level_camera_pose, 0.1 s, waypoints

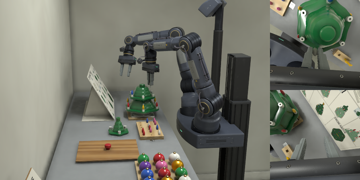R -67 460 2143, -17 91 -37, -91 0 42, 42. L 93 472 1948, 0 100 -1, -58 1 82, 12. Base. Camera 1524, 0 26 97, 100 0 0
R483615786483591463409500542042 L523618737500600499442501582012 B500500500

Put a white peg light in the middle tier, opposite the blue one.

L526623746500600500443500582008
